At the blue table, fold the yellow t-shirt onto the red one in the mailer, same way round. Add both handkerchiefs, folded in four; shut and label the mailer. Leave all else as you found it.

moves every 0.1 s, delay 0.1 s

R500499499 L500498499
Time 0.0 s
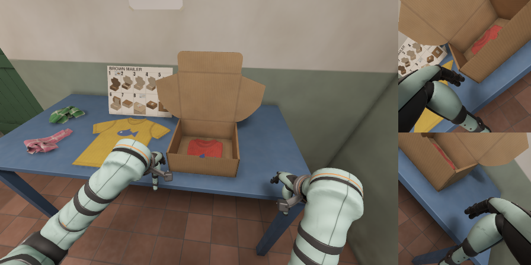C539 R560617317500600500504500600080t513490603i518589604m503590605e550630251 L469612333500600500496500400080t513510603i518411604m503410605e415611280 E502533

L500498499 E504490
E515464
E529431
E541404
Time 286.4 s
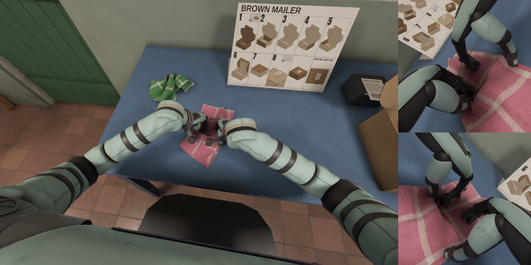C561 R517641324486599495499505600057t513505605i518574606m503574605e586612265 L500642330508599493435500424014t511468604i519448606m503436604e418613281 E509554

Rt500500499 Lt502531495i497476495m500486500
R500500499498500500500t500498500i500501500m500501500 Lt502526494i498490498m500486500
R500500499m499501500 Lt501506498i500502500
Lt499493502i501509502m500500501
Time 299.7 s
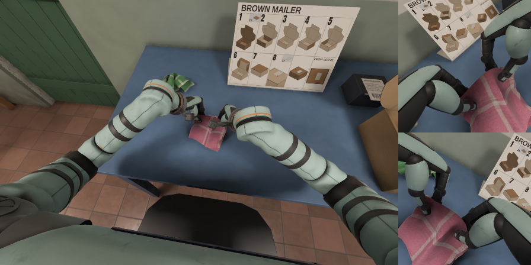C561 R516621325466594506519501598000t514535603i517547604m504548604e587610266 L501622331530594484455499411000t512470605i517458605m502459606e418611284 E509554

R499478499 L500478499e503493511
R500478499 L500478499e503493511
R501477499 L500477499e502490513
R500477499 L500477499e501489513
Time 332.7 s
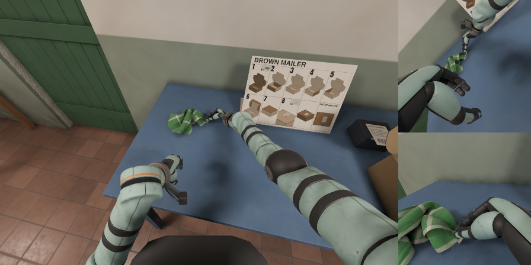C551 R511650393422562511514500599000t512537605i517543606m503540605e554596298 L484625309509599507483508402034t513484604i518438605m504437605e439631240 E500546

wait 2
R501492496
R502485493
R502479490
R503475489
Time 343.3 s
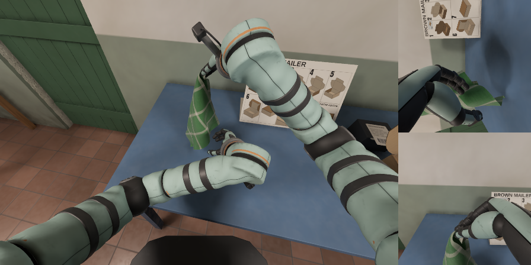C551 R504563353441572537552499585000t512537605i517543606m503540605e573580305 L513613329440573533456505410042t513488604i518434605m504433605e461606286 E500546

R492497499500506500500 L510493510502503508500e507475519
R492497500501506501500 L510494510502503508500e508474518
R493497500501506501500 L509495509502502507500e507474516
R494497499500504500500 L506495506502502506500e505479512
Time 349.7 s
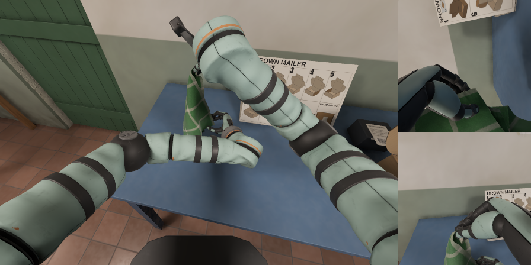C551 R500562354446571546564500577000t512537605i517543606m503540605e564578307 L512615353431554548465533412016t513477605i518447605m504448606e461584302 E500546

Lt500495500i500505500m500506500
Lt500495500i500506500m500506500
Lt500495500i500506500m500505500
Lt500495500i500505500
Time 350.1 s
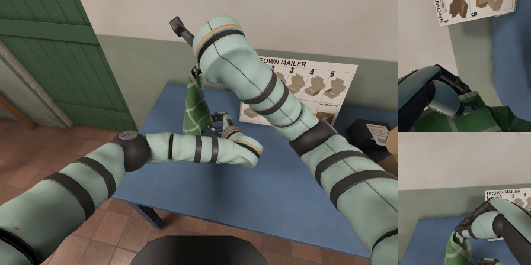C551 R500562354446571546564500577000t512537605i517543606m503540605e564578307 L512615353431554548465533412005t513471605i518453606m504455606e461584302 E500546

Lt500495500i500506499m500506500
Lt500495500i500506498m500505499
Lt500493500
Lt500494498i499504499
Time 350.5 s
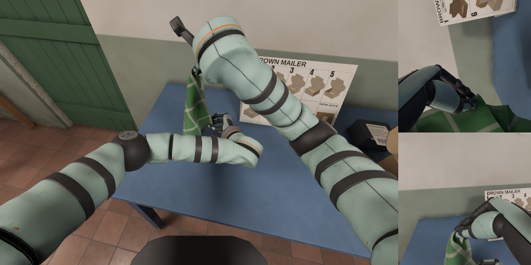C551 R500562354446571546564500577000t512537605i517543606m503540605e564578307 L512615353431554548465533412000t513469606i518457606m503459607e461584302 E500546

Lt501489496i499507497m500505497
Lt501484494i498510496m501507497
Li499510496
hold
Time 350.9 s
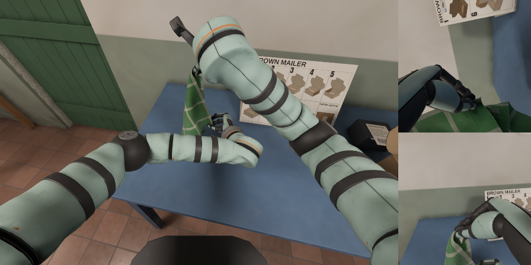C551 R500562354446571546564500577000t512537605i517543606m503540605e564578307 L512615353431554548465533412000t512470606i518460605m503461606e461584302 E500546

Lt502482494
hold
hold
Li497507497
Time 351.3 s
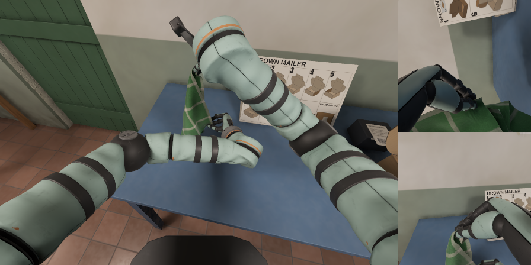C551 R500562354446571546564500577000t512537605i517543606m503540605e564578307 L512615353431554548465533412000t513470606i520461605m505461606e461584302 E500546

hold
hold
hold
hold
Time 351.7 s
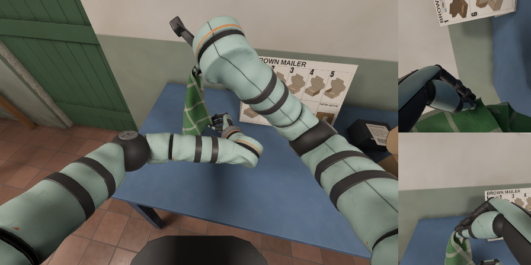C551 R500562354446571546564500577000t512537605i517543606m503540605e564578307 L512615353431554548465533412000t513470606i519460605m505461606e461584302 E500546

hold
hold
hold
hold
hold
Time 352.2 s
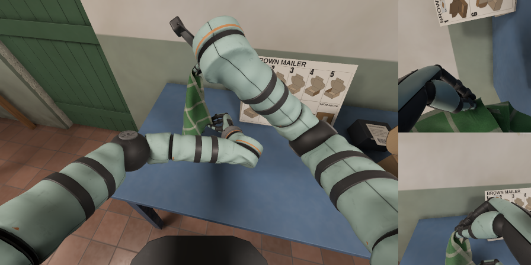C551 R500562354446571546564500577000t512537605i517543606m503540605e564578307 L512615353431554548465533412000t512470606i519460605m505461606e461584302 E500546

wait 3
R500499499500497499500 L499497496499502499500
R501499500499494499500 L499496493497505498500e490494505
R502499501499492498500 L499495490496508498500e485492507
R503499502499490497500 L498495487495510497500e481492507
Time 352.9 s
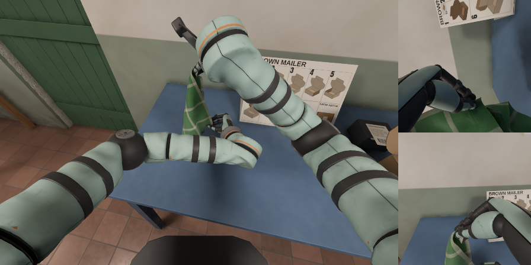C551 R500562354445572543561500580000t512537605i517543606m503540605e566578307 L512614352434556549462531413000t512470606i519460605m505461606e459583303 E500546

R503499502499489497500 L498495486494510497500
R503499502499489497500 L499494487493510497500
R503500502499488497500 L499494487493511496500
R503500502499488497500 L498494487494511496500
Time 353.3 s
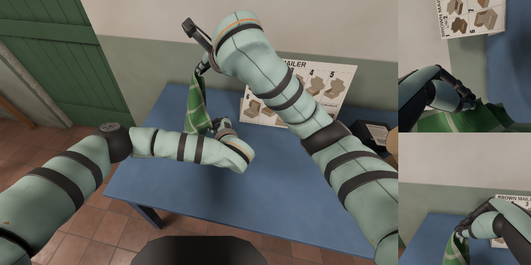C551 R501563355442575532547498588000t512537605i517543606m503540605e572577307 L512613347445564554450526418000t512470606i518460605m505461606e450580306 E500546

R503500502498489497500 L498494488494510497500
R503499503498489497500 L499494488494510497500
R503500502499489497500 L499494487494510497500
R503500502499489497500 L498494487494510497500e483487504
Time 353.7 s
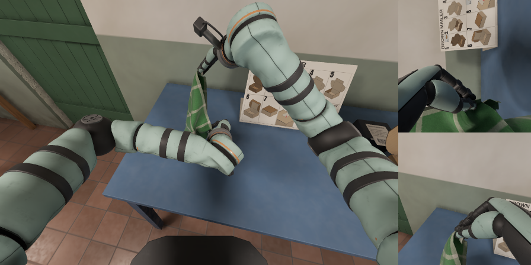C551 R503564357441578520530499595000t512537605i517542606m503540605e575577306 L512611342458571556438522425000t512470606i518460605m505461606e442576308 E500546

R502499502499488497500 L498494488494510496500e482486503
R503500502499488497500 L499494488493511496500i498508497
R503500502500489497500 L499494488493510497500
R503501502500489496500 L499493489494509498500t502482494
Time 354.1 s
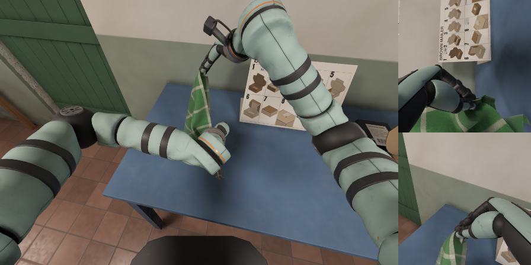C551 R504564358442581508513499599000t512537605i517542606m503540605e578577305 L512610337471579554427518434000t512470606i518461605m505461606e434570309 E500546

R504502501501489496500 L499492491494508499500
R505502501502489496500 L500493491493508500500
R505502501502488495500 L500493491493508500500
R505502501502488495500 L499492491493507500500
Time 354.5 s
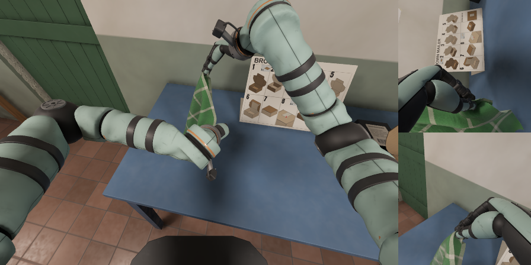C551 R506566359447585499495498600000t512538605i517543606m503540605e579577305 L512607332479584550419514443000t512470606i517460605m505461606e429566309 E500546

R504502501501489495500 L500492491493507499500
R504502501501489495500 L500492491493508499500
R504502501502488495500 L499492491493508500500
R504502501502488495500 L499492491493508500500
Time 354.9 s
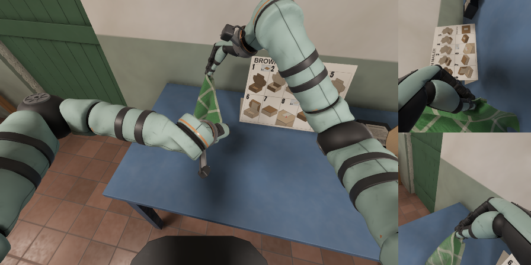C551 R508568360455589492477497597000t512538605i517543606m503540605e580576305 L512605329485589542413509452000t511470606i517460605m505461606e425562309 E500546

R504502500502489496500e496501501 L500492491494508499500
R505502500502489496500e496501501 L500492491494507499500
R505503501502488495500 L500492491493507500500
R504503501502488495500 L500492491493508500500
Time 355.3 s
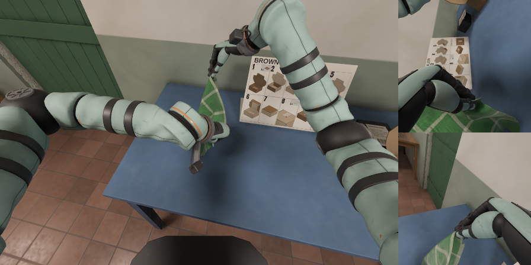C551 R511570360463592487460496592000t511538605i517543606m503540605e579576305 L512602325490593535408505462000t511470606i517460605m505461606e421559309 E500546

R504502500502489495500 L500493491493508499500
R504502500502489495500 L500493491493508499500
R504502501501488495500 L500492492493508500500
R504503501501488495500 L500492492494508500500
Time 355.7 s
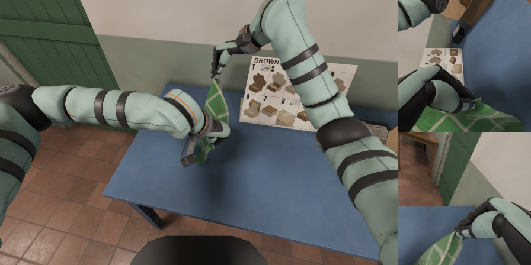C551 R513572361472595484444497583000t511538605i517543606m503540605e579575306 L512599321495597526404502473000t511470606i517460605m505460606e419556308 E500546

R504503500503489495500 L499492492494507500500
R503503499503489496500 L499491492494507500500
R503504499504488497500 L499490493494508500500
R503505499504488497500 L498490494494507500500
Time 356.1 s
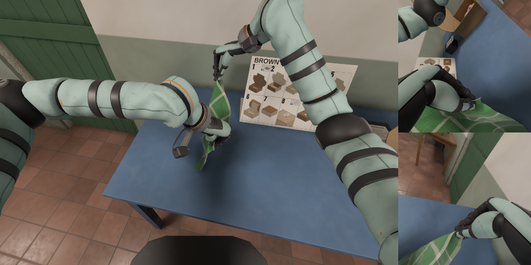C551 R515574362482597483430500571000t511538605i517543606m503540605e578573306 L512596317497599517401500484000t511470606i517460605m505460607e417553308 E500546

R503505498504489497500 L498490495495507500500
R503504498505489498500 L498490495495507500500
R504505499505488498500 L498490495495507500500
R504505499504488497500e494504500 L498489495495508500500
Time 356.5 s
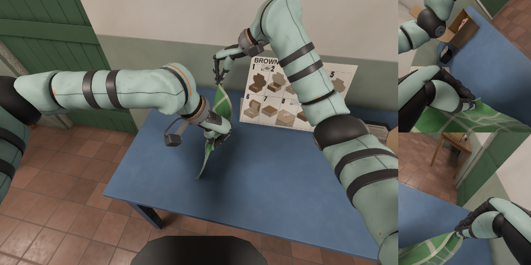C551 R517577362489599487418498557000t511538605i517543606m503540605e577574306 L512592315499600509400499495000t511470606i517460605m505460607e416552307 E500546

R503504498504489497500 L498489495495508500500
R503505498504489497500 L498490494495507500500
R503505498505488498500 L499490494495507501500
R503505498505488498500 L499490494495507501500
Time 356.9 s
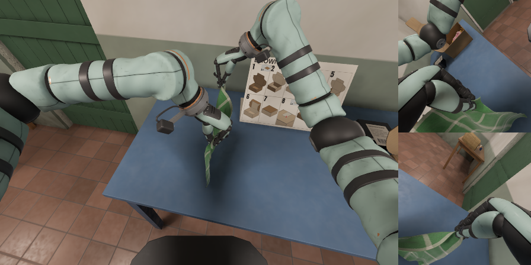C551 R519579362495600492409499542000t511539605i517543606m503540605e576576306 L511588313499600501400499507000t511470606i517460605m505460607e416550307 E500546

R504505498504489497500 L499490495495507500500
R503504498503490498500 L499491495496506500500
R502502499503493498500 L498493496497505500500
R501501499502495499500 L499495497497503500500
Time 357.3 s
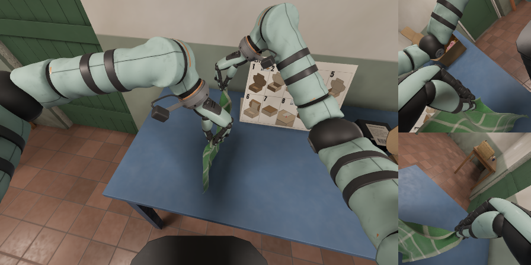C551 R520582362499600498403499525000t511539605i517543606m503540605e575576306 L510584311498600494402499518000t511470606i517460605m505460607e418550308 E500546

R501500498501497499500
L500498499500501500500
hold
hold
